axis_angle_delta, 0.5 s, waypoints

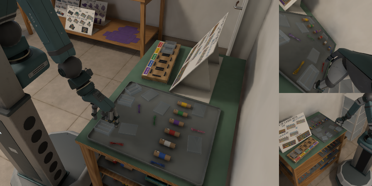R -23 -461 77, -11 0 -99, -5 -100 1, 52, tips 15 1 124, 15 92 126, 6 43 74. Base. Camera -452 -772 694, 68 28 -68, 38 -93 0

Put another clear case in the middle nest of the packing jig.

position: 0.9 1.8 -1.3; rotation: 0.63 -0.70 0.35 0.7; index: 0.0 0.0 0.0; middle: 0.0 0.0 0.0
base: 0.0 0.0 0.0
